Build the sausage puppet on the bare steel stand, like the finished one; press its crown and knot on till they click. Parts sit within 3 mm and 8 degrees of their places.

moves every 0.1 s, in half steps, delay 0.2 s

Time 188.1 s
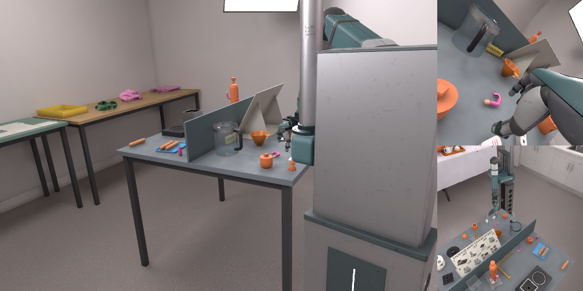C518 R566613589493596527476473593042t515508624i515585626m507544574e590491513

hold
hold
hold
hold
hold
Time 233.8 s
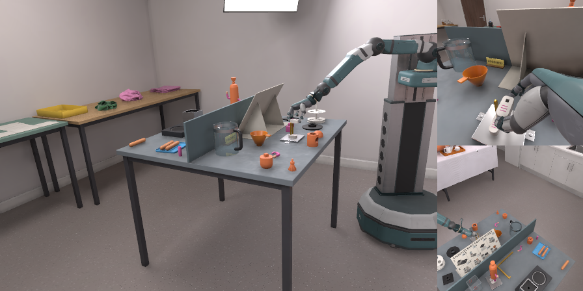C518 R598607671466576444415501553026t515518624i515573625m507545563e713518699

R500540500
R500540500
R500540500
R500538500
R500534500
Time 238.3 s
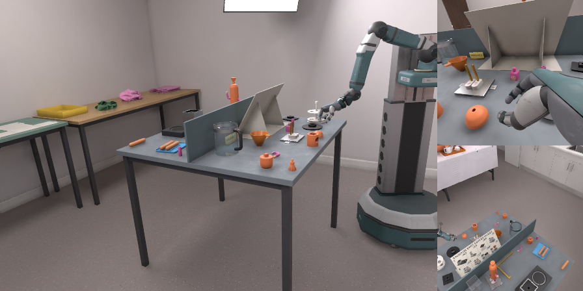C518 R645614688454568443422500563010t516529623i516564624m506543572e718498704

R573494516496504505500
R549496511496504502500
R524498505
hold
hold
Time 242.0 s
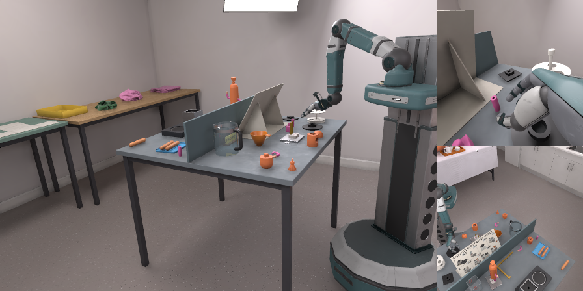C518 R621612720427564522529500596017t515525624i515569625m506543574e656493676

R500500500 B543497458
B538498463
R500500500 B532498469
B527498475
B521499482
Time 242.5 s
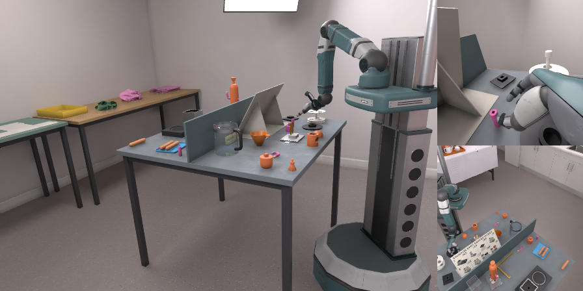C518 R618612729432564536547500588017t515525624i515569625m506543574e644493679

R500500500 B515499490
B509499494
B504499497
hold
hold
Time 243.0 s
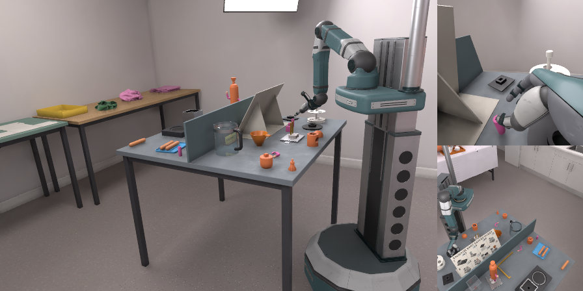C518 R616612732435564540553501585017t515525624i515569625m506543574e638493680

hold
hold
hold
hold
hold
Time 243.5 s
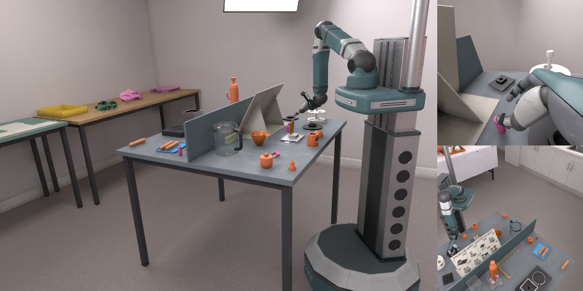C518 R616612732435564540553501585017t515525624i515569625m506543574e638493680

hold
R494500492500498500500 B500500500
R491498486501496498500
R492498491
hold
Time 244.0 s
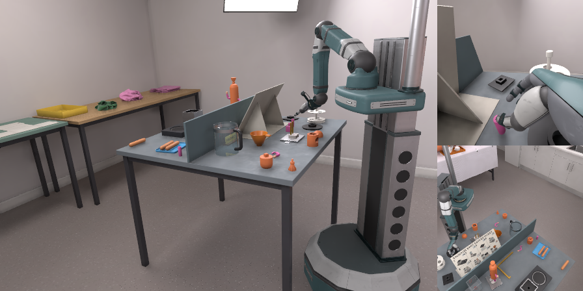C518 R616612732435564540553501585017t515525624i515569625m506543574e638493680

hold
hold
R493516502
R486532507500498500500
R485536511500498500500
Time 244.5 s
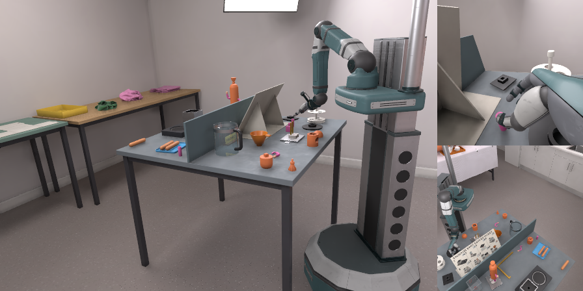C518 R615612731434564540551500586017t515525624i515569625m506543574e637493680

R488532508500498500500
R490526505
R490522505500498500500
R495514503
hold
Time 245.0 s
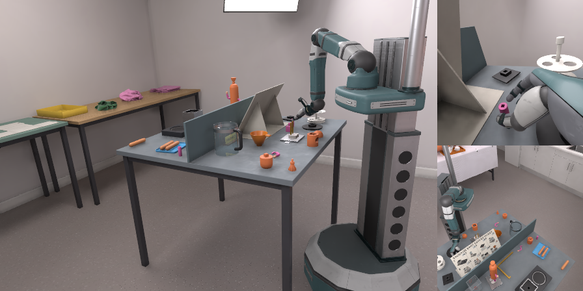C518 R611621733433564538550500587017t515525624i515569625m506543574e635501683

hold
Rt500505500i500495500
hold
Rt500505500i500495500
Rt500504500i500495500
Rt500503500i500495500
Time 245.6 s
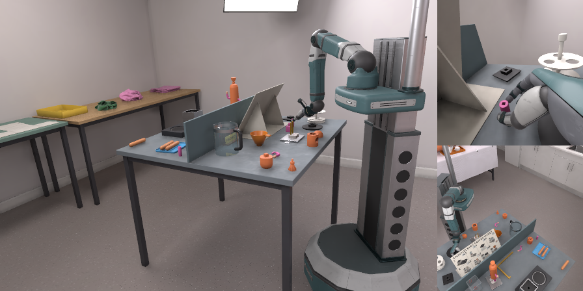C518 R611622733433564538549500587011t515529624i515565625m506543574e634503684

Rt500503500i501494500
Rt500499500i500498500
Rt501505499i501494498m500500499
Rt501512497i502489496m500500497
Rt502517495i503486495
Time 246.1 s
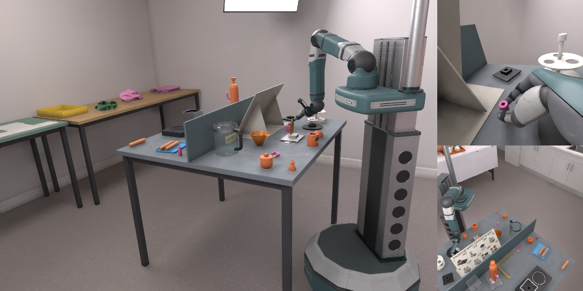C518 R611622733433564538549500587007t515530624i515561626m506543574e634503684

Ri502487495m500500497
Rt501516495i502485495m500500497
Rm500500497
Rm500500497
hold
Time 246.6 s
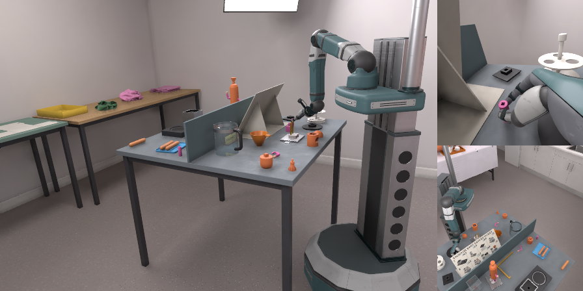C518 R611622733433564538549500587004t515532624i516559625m507544569e634503684

R500498500t502516495m500500497
R500482500
R500462500m500500497
R500448500
R503440500
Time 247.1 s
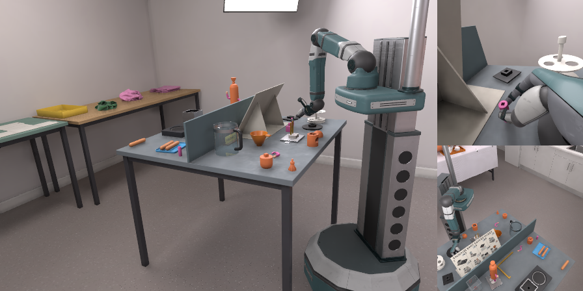C518 R611620733433564538549500587004t515533624i516559626m507544566e634501683

R506426502499502502500m500501498
R507416504
R509412505497502500500
R509418505497504500500
R507436504
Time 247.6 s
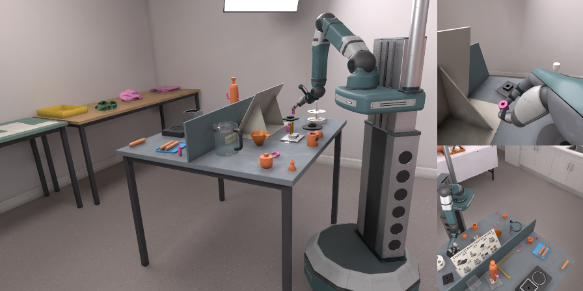C518 R612600734434564538551501586005t515533624i516559626m507545563e638484675

R504458501499502502500
R502478501
hold
hold
hold
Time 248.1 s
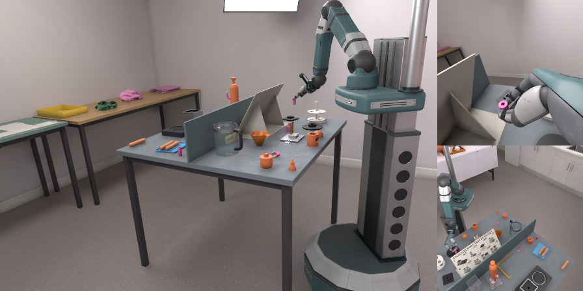C518 R614587734434564539552503585005t515533624i516559626m507545562e641471664

Rt503516495 B499500502
B494500507
B488500514
B482500521
B476499527
R498500499 B470499533
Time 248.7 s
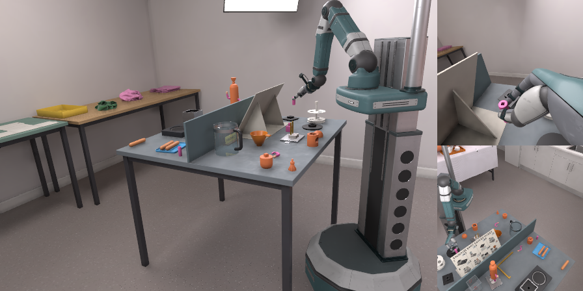C518 R613587733433565537550503586005t515533624i516559626m507545562e642471664

B464499539
B459499546
B455498554
B451498560
R498500499 B446497564
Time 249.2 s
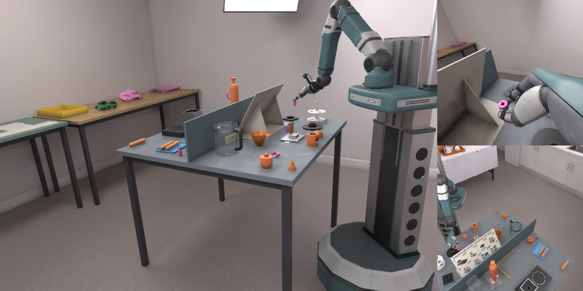C518 R613587725428564527537503593005t515533624i516559626m507545562e652471661

B442496569
B439496573
B437496575
B435495578
B434495581
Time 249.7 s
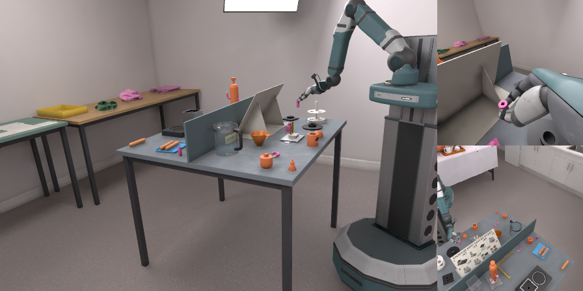C518 R615587712424564508512503599004t515533624i516559626m507545562e669471660

B432495580
B432495581
B432494582
B433494580
B434495577
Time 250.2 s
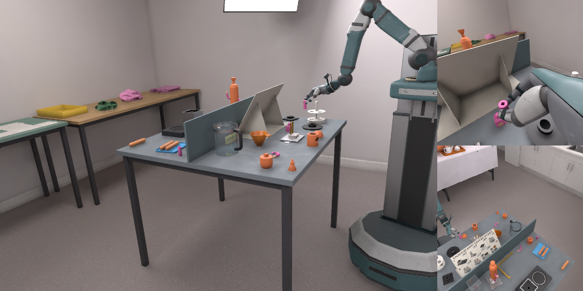C518 R622587697425564484481503598004t515533624i516559626m507545562e689471664

B436495574
B439495573
B442495569
B445496564
B449496558
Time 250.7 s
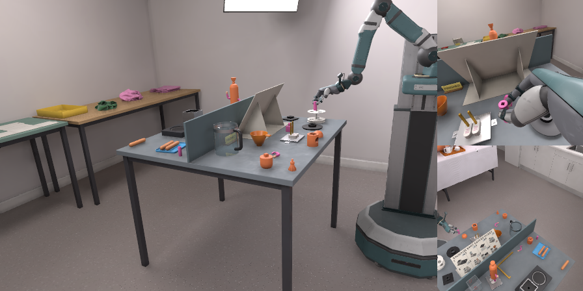C518 R632587685433564462453503588004t515533624i516559626m507545562e707471674

B453497554
R498500499 B458497547
B463498540
B469498533
B474498527
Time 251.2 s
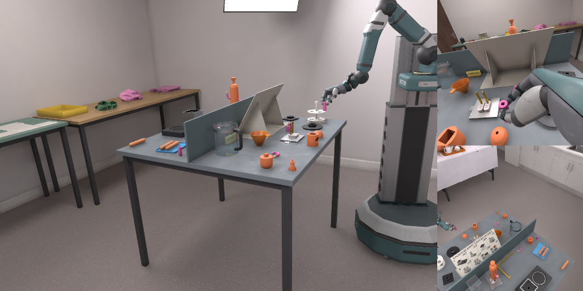C518 R643587679444564448433503574004t515533624i516559626m507545562e717471685

B480499519
R500500500 B486499510
R499500502 B493499506
hold
hold
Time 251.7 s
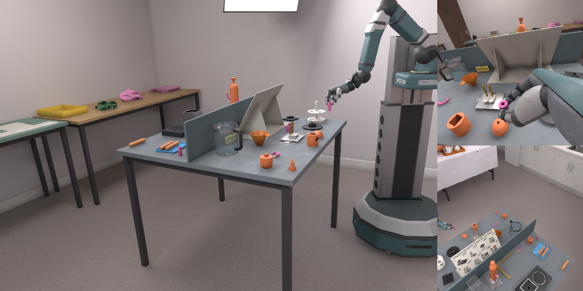C518 R648587678450564442426503567004t515533624i516559626m507545562e722471692

hold
hold
hold
hold
hold
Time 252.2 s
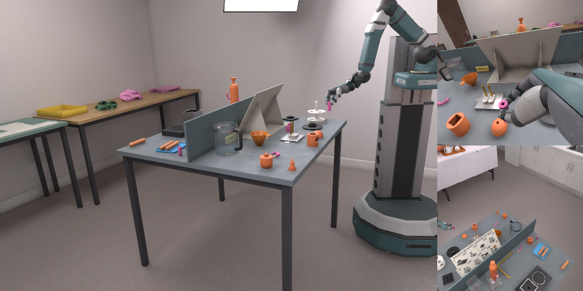C518 R648587678450564442426503567004t515533624i516559626m507545562e722471692

hold
R477500499 B500500500
R451502495
R426504494
R407504493t503516495i502486495
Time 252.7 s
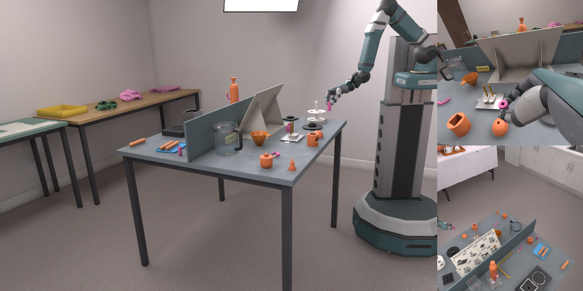C518 R646587677450564442426503567004t515533624i516559626m507545562e721471692

R400506495
R399506494
R399504494499500502500
R398504496
R399508497
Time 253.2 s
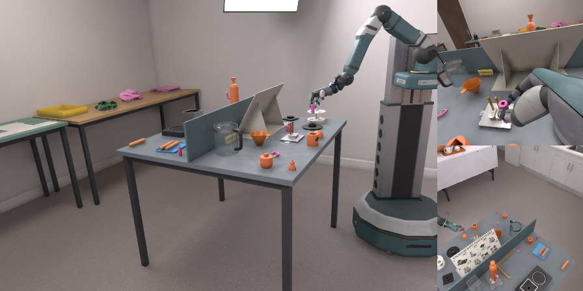C518 R621589675450564442425503567004t516533624i516559626m507545562e714480691

R409516498
R442526500
R477534502
R495522503
hold
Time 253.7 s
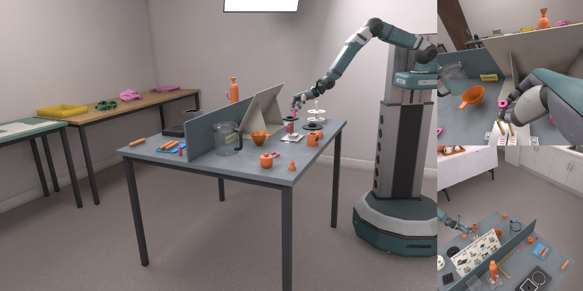C518 R597593673450564442426503567004t516533624i516559626m507545562e705495690

hold
hold
R500506500500500503500
R499512502503498505500
R499514502
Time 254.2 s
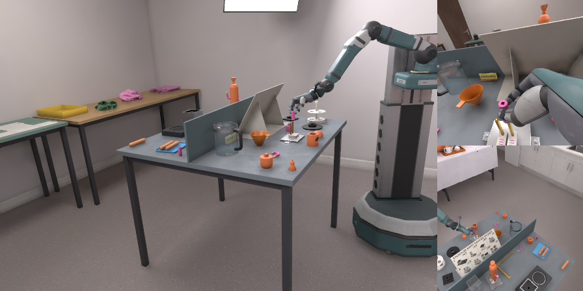C518 R596596673450564442426502567004t516533624i516559626m507545562e703497690

R500512500
R503518500
R500526500
R500532500
R500536500t501511497i502490497
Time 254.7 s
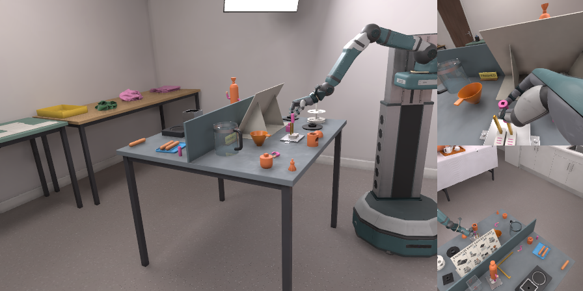C518 R597601673449564442425500566004t516533624i516559626m507545562e702501690

R500540500t500509497i501492497
R500538500
R500534500
R502530501i501492498
R502520501
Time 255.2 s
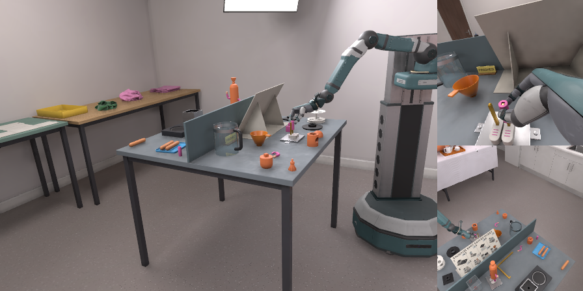C518 R596611673449564442425500566005t516533624i516560625m507545562e699509690

R500514500
R500508500
hold
hold
Rt501506498i501493498
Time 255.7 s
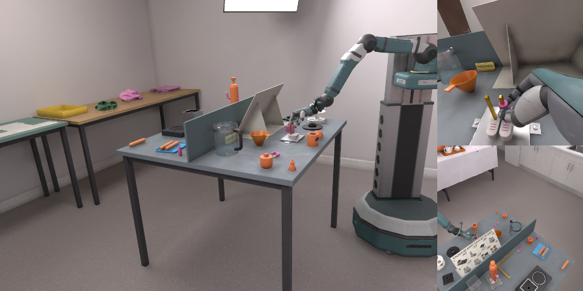C518 R596615673449563442425500566005t515533624i515560626m507545562e698513690

Rt500502499i500498499
Rt500499500i500501500
Rt500497500i500503500
Rt500495500i499505500
Rt500494500i500507500m500499505
Rt500497501i500504500m500499504
Rm500499507
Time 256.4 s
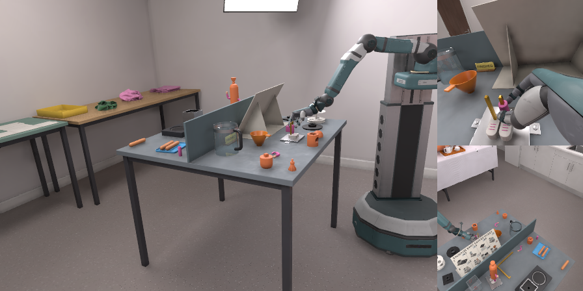C518 R596615673449563442425500566011t515528624i515564626m507545563e698513690

Rt500501500
hold
Rm500500502
Rm499500502
Rm499500502
R502496501m500500502
R506480508m500500502
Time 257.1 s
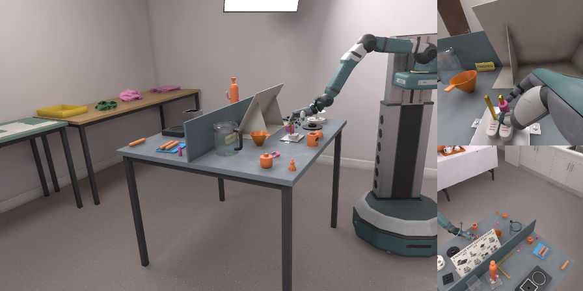C518 R596615673449563442425500566013t515527624i515567626m506543571e698513690

R512462511501502498500
R516446506502500494500
R520436496508496488500m500501501
R528428477511488481500
R541428459514484478500
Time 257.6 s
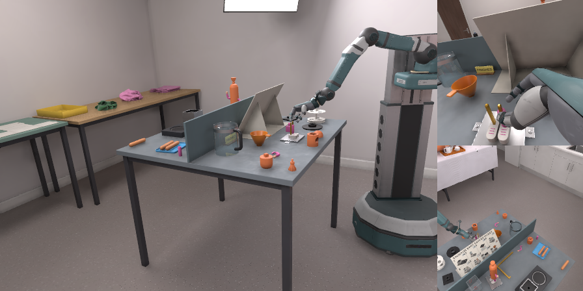C518 R599606675451566443425501566013t515527624i515567626m506543573e700505691

R560450446512482484500
R577478440508482491500
R584498438505484497500
R585506436503484500500
R586510437503484500500
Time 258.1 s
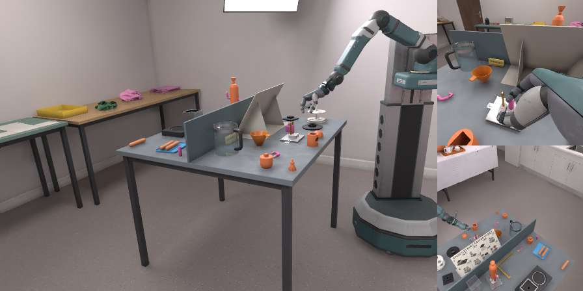C518 R615594663468577445417505555014t515527624i515567626m506544574e710485687

R586510437503484500500
R586510437502482501500
R586510437503482503500
R586510437502482501500
R586510437503480500500
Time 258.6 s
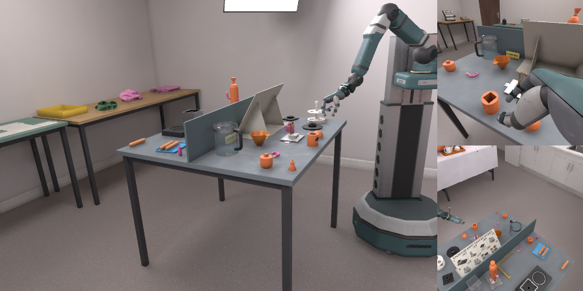C518 R640596647476578443409502542014t515527624i515567626m506544574e717478679

R585510436502480501500
R586510437502480501500
R588514442504478501500
R590520446504476501500
R592526450506476500500
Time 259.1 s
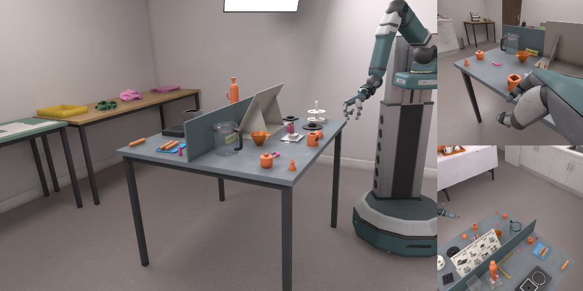C518 R663599631485580441403500524014t515527624i515567626m506544574e723475670

R591532457507476498500
R593536464508476499500
R593540470510474498500
R593542470510474498500
R593542470510472498500
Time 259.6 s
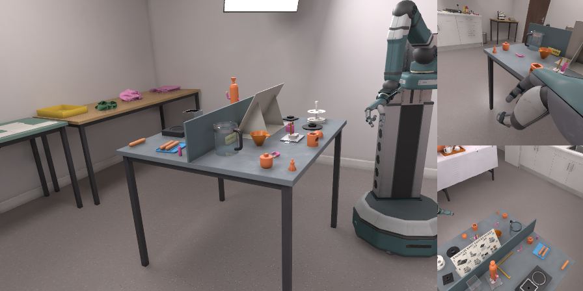C518 R689607621498584445400499501014t515527624i515567626m506544574e727478659

R592542471511472499500
R586540474510472501500
R569532478507478501500
R549520484506484500500
R526510491
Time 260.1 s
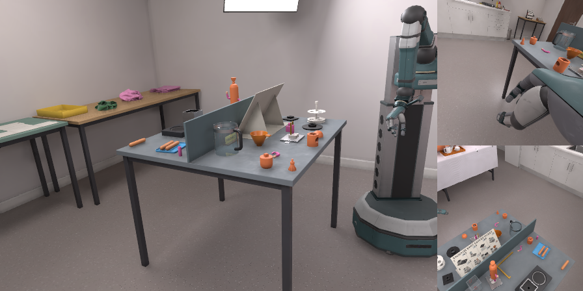C518 R713619615511589455403500476014t515527624i515567626m506544574e730485646

hold
R503500497
R501500498500500500500
hold
B502500499
B507500498
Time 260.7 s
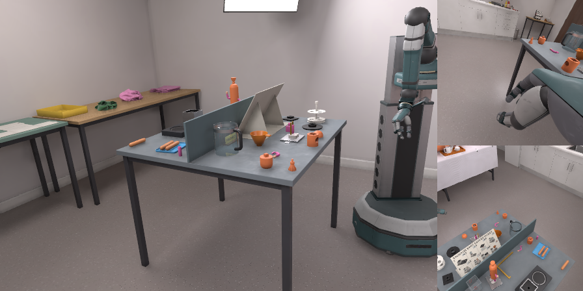C518 R718621613514589457404501471014t515527624i515567626m506544574e733487642

B512500497
B516500496
B520500495
B525500493
B530500492
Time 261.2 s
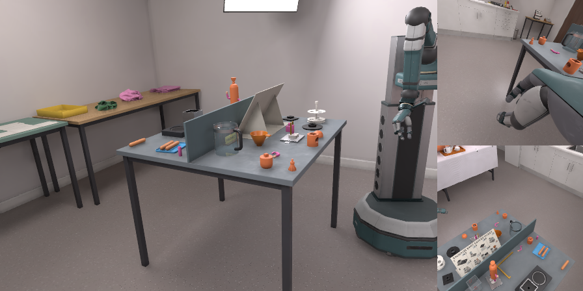C518 R716621609513589457404501472014t515527624i515567626m506544574e731487638

B534500491
B538500489
B542500488
B546499486
B549499485
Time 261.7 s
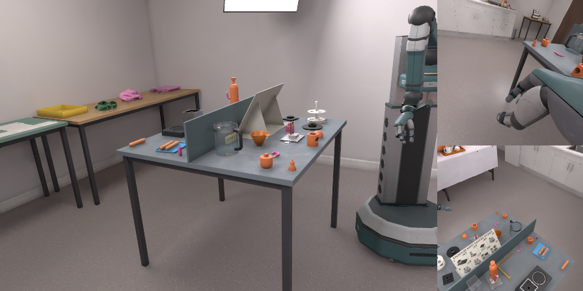C518 R710621595512589457403501475014t515527624i515567626m506544574e726487623

B553499485
B556499485
B559499483
B561499483
B564499481
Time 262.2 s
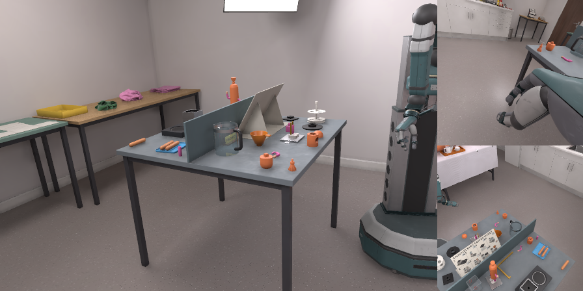C518 R699621572509589456402501481014t515527624i515567626m506544574e717487599

B566499480
B569499480
B570499480
B571499479
B573498478
